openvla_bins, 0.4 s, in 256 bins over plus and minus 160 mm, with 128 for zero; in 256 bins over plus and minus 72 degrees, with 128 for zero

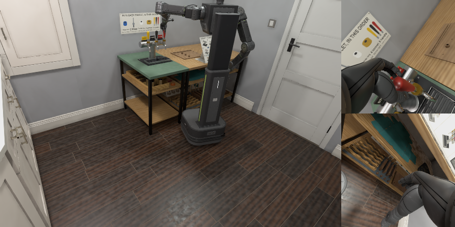R 641 -415 2264, 15 84 53, -41 -43 80, 81, tips 13 -10 103, 18 89 104, 3 90 105, -11 90 102, -24 88 86. L -68 -911 2194, -4 85 52, 28 51 -81, 37, tips 12 -14 104, 20 -64 105, 5 -64 105, -8 -33 56, -18 -33 50. Base. Camera 1515, 5 -84 -55

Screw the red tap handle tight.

128 128 128 128 128 128 255 128 128 128 128 128 128 128 128 128 128 128 128 128 128 128 128 127 128 131 95 108 119 128 128 128 128 128 128 128 128 128 128 128 128 128 128 128 128 128 128
